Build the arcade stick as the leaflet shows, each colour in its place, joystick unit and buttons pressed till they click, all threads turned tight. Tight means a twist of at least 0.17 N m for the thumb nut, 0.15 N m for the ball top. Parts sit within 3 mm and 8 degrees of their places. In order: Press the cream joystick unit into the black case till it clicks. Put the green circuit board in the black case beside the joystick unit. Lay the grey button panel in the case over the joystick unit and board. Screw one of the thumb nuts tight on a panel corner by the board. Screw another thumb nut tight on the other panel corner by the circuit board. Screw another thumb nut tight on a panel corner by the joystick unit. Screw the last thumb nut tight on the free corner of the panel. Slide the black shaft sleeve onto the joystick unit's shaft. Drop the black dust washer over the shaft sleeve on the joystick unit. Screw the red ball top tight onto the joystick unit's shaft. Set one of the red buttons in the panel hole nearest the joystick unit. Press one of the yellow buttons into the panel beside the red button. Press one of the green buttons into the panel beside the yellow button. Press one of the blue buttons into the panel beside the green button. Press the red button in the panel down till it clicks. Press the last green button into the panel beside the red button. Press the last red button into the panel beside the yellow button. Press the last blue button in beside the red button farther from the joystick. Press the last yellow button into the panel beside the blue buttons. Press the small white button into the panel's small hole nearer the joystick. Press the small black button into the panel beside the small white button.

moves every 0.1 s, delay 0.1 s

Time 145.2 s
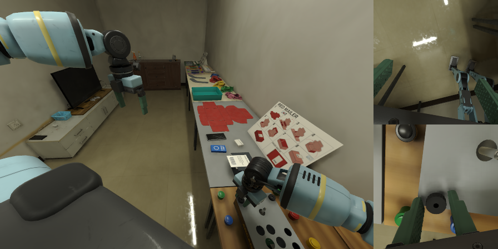C536 R561648309501600500545499411033e609574252 L448563358500600500589500455110e394505302

R500500500500443500500e500490504
R499500500500443500500
R499500500500444500500
R500500500500444500500
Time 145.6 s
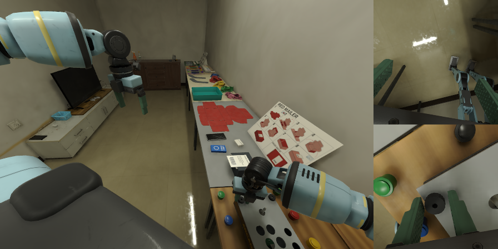C536 R561648309501600500599499487033e609570254 L448563358500600500589500455110e394505302

R501499500500443500500
R500500500500443500500
R500501500500443501500
R500500500500443501500e500492503
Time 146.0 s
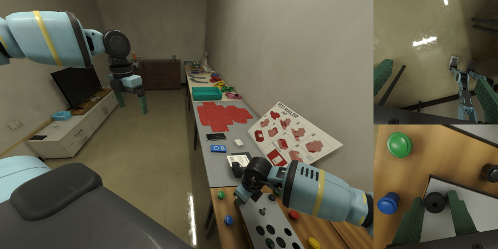C536 R561648309501600499574500567033e608568255 L448563358500600500589500455110e394505302

R501500500501443500500
R500500500501443500500
R500500500500443500500
R500499500500443500500
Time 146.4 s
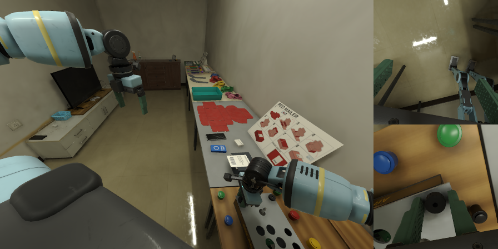C536 R561648309500600500497500600033e608565255 L448563358500600500589500455110e394505302

R500500500500444500500
R500500500500444500500
R500500500500443500500e498493503
R500500500500443500500
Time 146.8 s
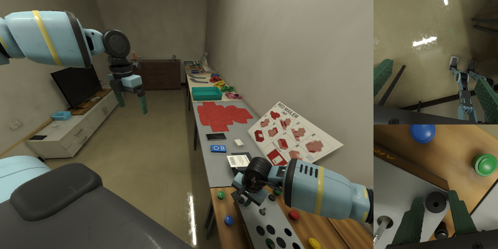C536 R561648309500600500422500562033e608564256 L448563358500600500589500455110e394505302

R500500500500443500500
R499501500500443500500
R500500501500447500500
R500500500500467500500
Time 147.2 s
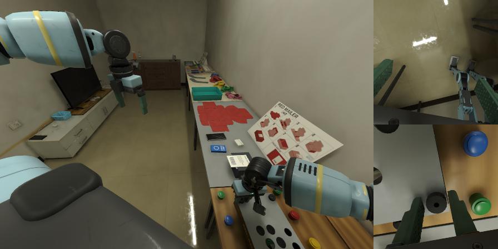C536 R561648309500600499400500491033e607562257 L448563358500600500589500455110e394505302

R500500500500493500487
R500500500500523500500
R500500501500546500500
R500500501500555500500e500501500
